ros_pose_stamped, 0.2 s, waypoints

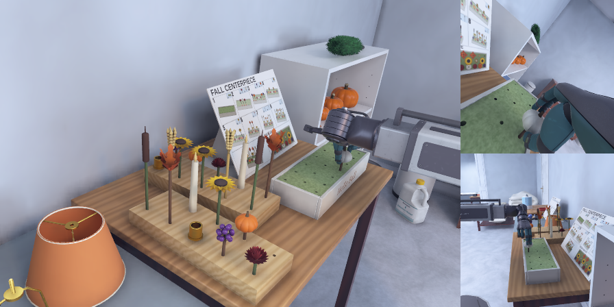R 477 -387 120, -14 -35 -93, -35 -85 38, 40, tips 15 17 122, 24 72 123, 6 72 123, -8 30 71, -17 31 63. Base. Camera 647 707 579, 14 -89 -42, -98 -20 9
pose: {position: {x: 0.4773, y: -0.3865, z: 0.1198}, orientation: {x: 0.962, y: -0.191, z: -0.034, w: 0.190}}
gripper: {position: 0.0403}
thumb: {thumb_x: 0.0154, thumb_y: 0.0168, thumb_z: 0.1218}
index: {index_x: 0.0237, index_y: 0.0718, index_z: 0.1232}
middle: {middle_x: 0.0059, middle_y: 0.0724, middle_z: 0.1228}
ring: {ring_x: -0.0081, ring_y: 0.0295, ring_z: 0.0707}
little: {little_x: -0.0173, little_y: 0.0307, little_z: 0.0632}
base: {forward: 0.0000, left: 0.0000, turn_left: 0.000}

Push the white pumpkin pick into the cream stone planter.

pose: {position: {x: 0.4775, y: -0.3859, z: 0.1160}, orientation: {x: 0.963, y: -0.191, z: -0.034, w: 0.190}}
gripper: {position: 0.0258}
thumb: {thumb_x: 0.0154, thumb_y: 0.0229, thumb_z: 0.1213}
index: {index_x: 0.0235, index_y: 0.0699, index_z: 0.1230}
middle: {middle_x: 0.0059, middle_y: 0.0688, middle_z: 0.1219}
ring: {ring_x: -0.0084, ring_y: 0.0294, ring_z: 0.0700}
little: {little_x: -0.0165, little_y: 0.0308, little_z: 0.0636}
